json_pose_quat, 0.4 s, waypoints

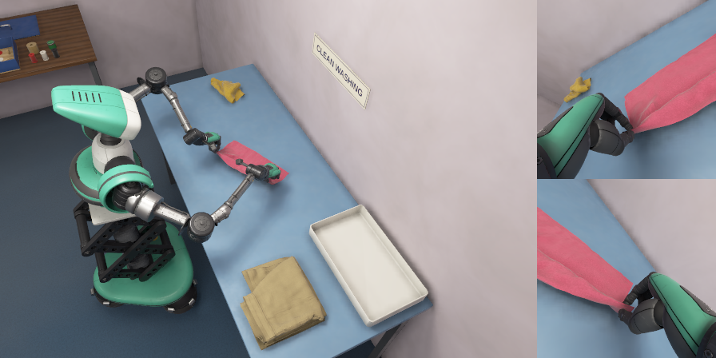R 651 -180 864, 8 5 -100, 86 50 10, 0, tips 16 41 123, 16 56 124, 7 45 63, -10 43 56, -22 42 51. L 493 88 864, 8 4 -100, -85 -51 -9, 0, tips 15 -41 123, 17 -54 125, 7 -45 63, -10 -43 56, -22 -42 51. Base. Camera 124 -1248 2320, 28 57 -77, 91 -42 2
{"right": {"position": [0.651, -0.180, 0.864], "rotation": [0.023, 0.496, 0.867, 0.044], "gripper": 0.000, "thumb": [0.016, 0.041, 0.123], "index": [0.016, 0.056, 0.124], "middle": [0.007, 0.045, 0.063], "ring": [-0.010, 0.043, 0.056], "little": [-0.022, 0.042, 0.051]}, "left": {"position": [0.493, 0.088, 0.864], "rotation": [0.039, -0.869, 0.492, -0.026], "gripper": 0.000, "thumb": [0.015, -0.041, 0.123], "index": [0.017, -0.054, 0.125], "middle": [0.007, -0.045, 0.063], "ring": [-0.010, -0.043, 0.056], "little": [-0.022, -0.042, 0.051]}, "base": [0.000, 0.000, 0.000]}

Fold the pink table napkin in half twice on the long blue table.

{"right": {"position": [0.618, -0.201, 0.843], "rotation": [0.010, 0.493, 0.870, 0.021], "thumb": [0.020, 0.069, 0.108], "index": [0.022, 0.026, 0.108], "middle": [0.006, 0.045, 0.063], "little": [-0.021, 0.041, 0.051]}, "left": {"position": [0.460, 0.067, 0.843], "rotation": [0.017, -0.870, 0.493, -0.013], "thumb": [0.019, -0.070, 0.107], "index": [0.023, -0.023, 0.107], "ring": [-0.011, -0.043, 0.056], "little": [-0.021, -0.041, 0.052]}}
